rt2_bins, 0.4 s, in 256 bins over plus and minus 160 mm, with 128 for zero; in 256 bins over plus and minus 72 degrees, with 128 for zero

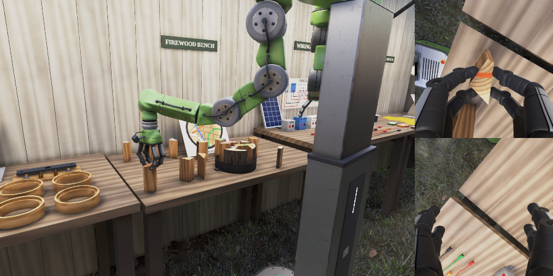R 276 -568 252, 0 0 -100, 81 58 0, 126, tips 18 -74 147, 18 74 147, -18 74 147, -18 -74 147. L 445 401 121, 0 0 -100, 95 30 0, 17, tips 18 17 146, 18 -16 146, -18 -15 146, -18 15 146. Base. Camera -432 888 484, 72 -65 -25, -66 -75 2

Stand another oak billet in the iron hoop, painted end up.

0 128 128 128 128 128 128 0 128 128 128 128 128 128 128 128 128 128 128 128 130 121 206 128 128 131 250 128 128 128 128 128 128 128 128 128 128 128 128 128 128 128
